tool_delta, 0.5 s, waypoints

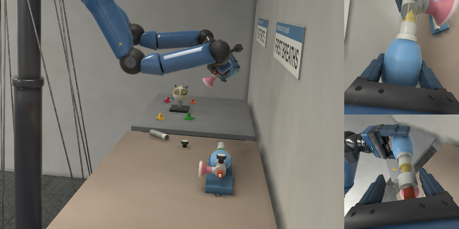R 197 231 1947, 7 41 91, 69 64 -35, 77. L 259 251 2039, 46 58 -67, -59 77 26, 74. Base. Camera 589, 1 21 98, 100 -6 0

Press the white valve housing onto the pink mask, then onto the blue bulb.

R471534431495487478496 L504502485500500500485 B500500500
